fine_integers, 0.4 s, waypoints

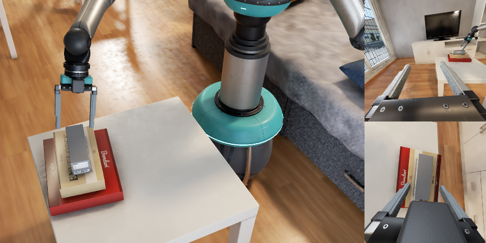R 536 -388 621, 43 5 -90, 55 -80 21, 80. L 347 416 775, 75 -65 -7, -66 -75 -1, 80. Camera 1265 128 1395, -72 -20 -67, -30 95 3
53594,-38795,62103,28286,9468,6602,8000,34685,41553,77482,18750,-7146,17585,8000

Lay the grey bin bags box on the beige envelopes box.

49329,-41231,64608,28320,9498,6592,8000,34691,41558,77485,18759,-7146,17582,8000
